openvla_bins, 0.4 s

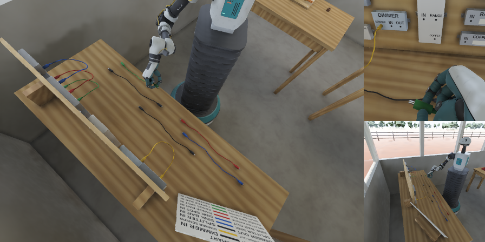R -145 -192 980, 28 74 61, -76 56 -33, 3, tips 18 34 106, 18 58 108, 7 45 64, -10 42 56, -22 42 51. Base. Camera 1009, 11 -38 -92

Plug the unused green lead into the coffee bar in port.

112 121 56 108 150 150 1 128 128 128 128 128 128 128 128 128 128 128 128 128 128 128 128 128 128
